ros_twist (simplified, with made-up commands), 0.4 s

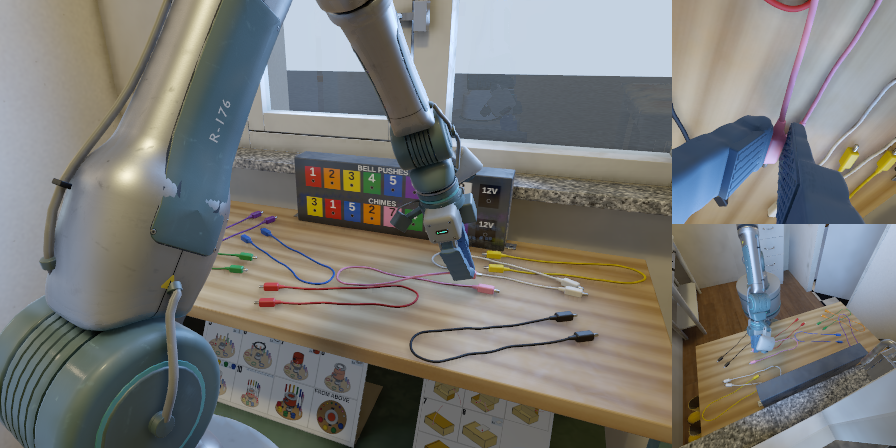R 609 -6 61, 33 -18 -93, 87 44 23, 10. Base. Camera -60 -317 460, 68 61 -40, 66 -75 -3

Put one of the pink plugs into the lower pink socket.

twist: {linear: {x: 0.039, y: 0.194, z: 0.018}, angular: {x: -0.04, y: 0.05, z: 1.07}}
gripper: {position: 0.000}
cmd_vel: {linear: {x: 0.000, y: 0.000}, angular: {z: 0.000}}
